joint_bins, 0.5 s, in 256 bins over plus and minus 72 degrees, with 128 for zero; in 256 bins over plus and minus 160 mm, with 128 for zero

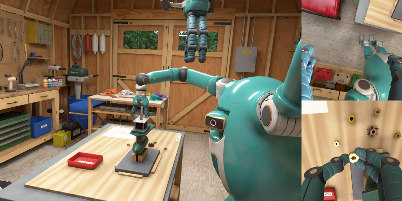R joints 91 79 -79 100 -81 82 53, 474 -320 158, 2 0 -100, -98 21 -1, 7, tips 0 -12 145, 12 13 146, -12 12 147. L joints 11 144 30 88 -34 109 -64, 305 316 504, 0 0 -100, 0 -100 0, 126, tips 0 75 145, 12 -74 147, -12 -74 147. Torso joints 475. Base. Camera 384 862 485, 3 -98 -17, -100 -4 5

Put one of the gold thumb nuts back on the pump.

148 118 138 123 139 151 143 0 128 128 128 128 128 128 128 128 128 128 128 128 128 128 128 128 255 128 128 128 128 128 128 128 128 128 128 128 128 128
